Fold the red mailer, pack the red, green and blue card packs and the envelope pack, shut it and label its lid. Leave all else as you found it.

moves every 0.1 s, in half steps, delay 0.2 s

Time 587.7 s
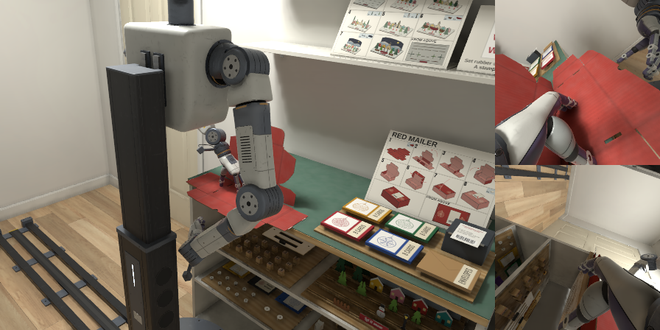C523 R472699546562534571426497567096t515487623i521605624m504606625r488607622l472605602e510620470 L488679601502600499426502567096t515513623i521398625m504395624r487393622l472396602e414582650

Li500495498
Li500498499
Lt499498500i500501500m499496502
Lm498495502
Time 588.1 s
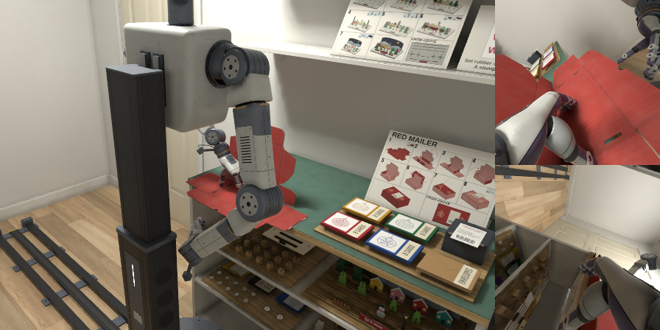C523 R472699546562534570426497567096t515487623i521605624m504606625r488607622l472605602e510621470 L488679600503600499426503567096t516513622i521393624m505396624r487393622l472396602e414582650

R503500503
L497524503503500507500t500496501m498495502
Lt500495501
Lt500494502m498494501
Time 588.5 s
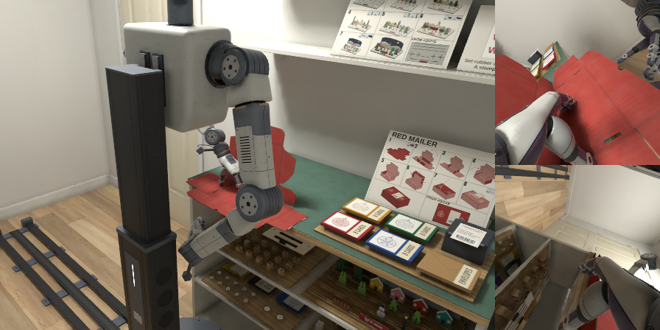C523 R472699546562534571426497567096t515487623i521605624m504606625r488607622l472605602e510621470 L488679601503600499426503567096t515513622i521395624m505395625r487393622l472396602e414582650

L498524502
hold
Lm498494500
Lt500496500m498493500
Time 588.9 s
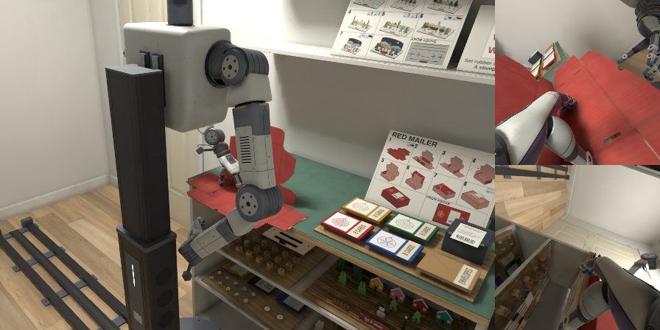C523 R472699546562534570426497567096t515487623i521605624m504606625r488607622l472605602e510621470 L488679601504600499426504567096t515512623i521395624m504395626r487393622l472396602e414582650

R504502501
hold
Lt501496501m498493500
hold
hold
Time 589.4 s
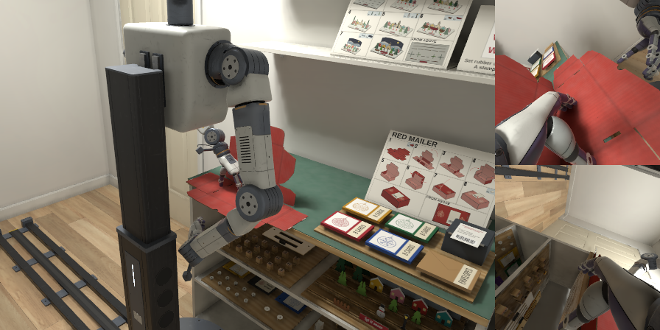C523 R472700546562534570426497567096t515487623i521605624m504606625r488607622l472605602e510621470 L487679601503600499426503567096t515512622i521395624m504394625r487393622l472396602e414582650

hold
R514500530
R526498559 Lm497493500
R534498577
R533496573500502500500
R528484559 Lm498492500
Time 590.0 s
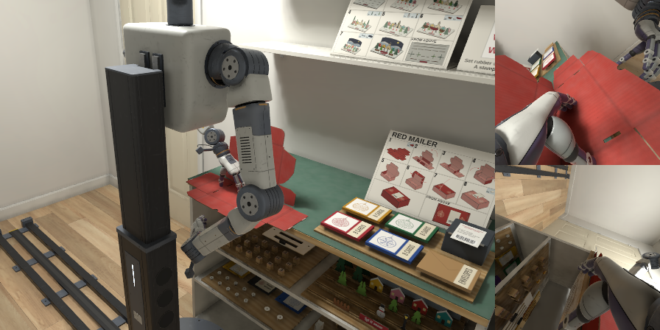C523 R475699551562534570426497567096t515487623i521605624m504606625r488607622l472605602e511621472 L487679601503600499426503567096t515512622i521395624m504394625r487393622l472396602e414582650

R519468543
R511448523500500502500l500499500
R508430512497500503500l499499501
R508420508492500510500 Lt502497501
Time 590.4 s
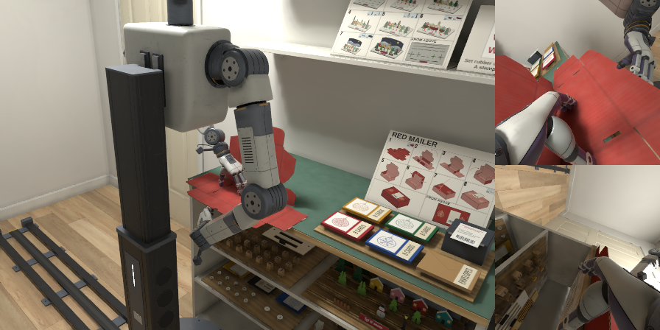C523 R479696563563534570426497568096t515487623i521605624m504606625r488607622l473605602e514622475 L487679601503600499426503567096t515511622i521395624m504394625r487393622l472396602e414582650

R510418510484500517500l496501500 Lm497492499
R518420518481500520500
R528424529481500522500l494501500
R542434542481502522500l495500500e543484499
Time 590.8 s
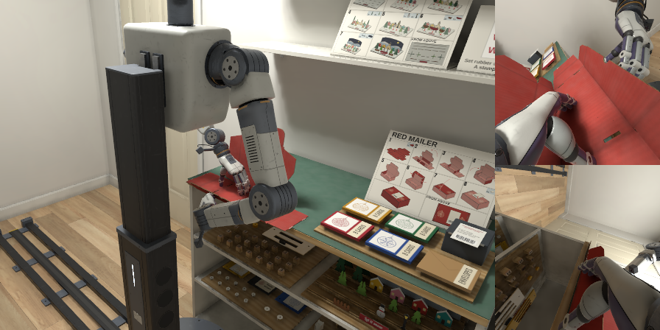C523 R480682565561542567426498567096t515487623i521605624m504606625r488607621l476604602e519617466 L487679601503600499426503567096t515512622i521395624m504394625r487393622l472396602e414582650

R551450554478502524500l499500500 Lm499497501
R556478560476500523500l501500500 Lt502496501
R557502558476500523500r498499501l502502499 Lm500498501
R545516545484502515500m498499500 Lm500499501
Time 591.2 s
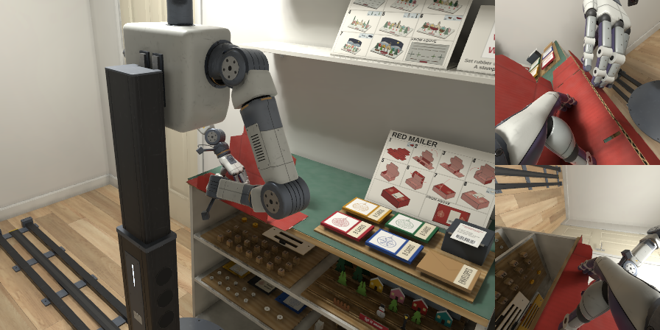C523 R486669571552560560426497567096t515487623i521605624m505607625r489608621l470603603e528614465 L488679601503600500426502567096t515512622i521395624m503390624r487393622l472396602e414582650

R532524530 Lm500500501
R521528517m498499501 Lm500501501
R521528515498502502500t500501500m498499501
R522524513t501502501r501500499 Lm500502501
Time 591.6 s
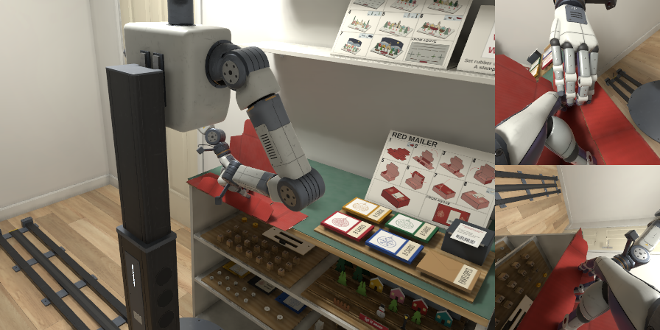C523 R493670580545571554426496567096t515487623i521605624m505607625r487607622l472604602e537613475 L488679601503600499426502567096t516512623i521395624m504390625r487393622l472396602e414582650

Rt502504501 Lm501503502
Rt502505502 Lm501504502
Rt503505502m500501501
Rt503506502 Lm501505502
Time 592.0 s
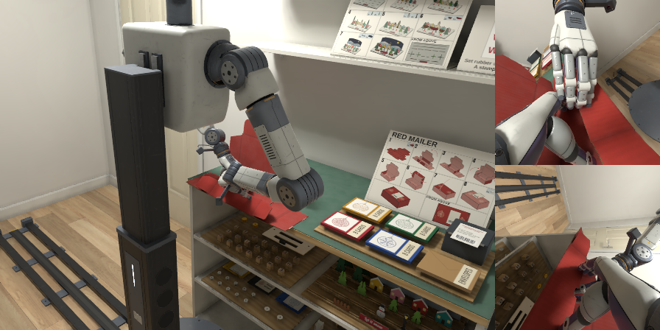C523 R493671580544572554426495567096t513485622i521605624m503605625r488607621l472604602e537614476 L488679601503600500425502567096t515512622i521395624m503390624r487393622l472396602e414582650

Rt503506502 Lm501506502
R520520511t503507502m500502501
Rt504507503 Lm501507503
Rt504508503
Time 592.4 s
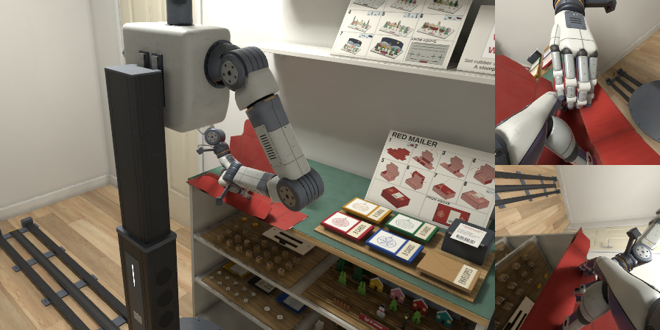C523 R493671580544572554426496567096t514485622i521605624m504606625r488607621l472604602e537614476 L488679601503600500425502567096t515512622i521395624m503390625r487393622l472396602e414582650

Lt501496501m502508503
Rt504508503
Rt504508503l499500500 Lm502508502
R518520510
